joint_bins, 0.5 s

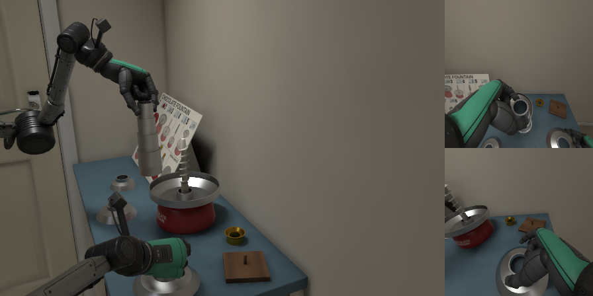R joints 51 71 -65 116 -140 25 -88, 525 -161 68, 15 69 -70, 98 -21 0, 54, tips 15 0 124, 15 94 126, 6 44 74, -10 40 66, -21 39 59. L joints 74 15 -32 105 35 -106 74, 563 27 356, 14 -49 -86, -95 -31 1, 19, tips 15 -21 124, 16 -66 125, 7 -45 63, -10 -42 57, -22 -41 51. Torso joints 222. Base. Camera 302 -835 567, 45 83 -33, 88 -48 0

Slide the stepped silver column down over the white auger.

128 128 128 129 128 128 128 143 128 128 128 128 128 128 128 128 128 128 128 128 128 128 128 189 122 120 37 137 149 108 11 128 128 128 128 128 128 128 128 128 128 128 128 128 128 128 127 128 128 128
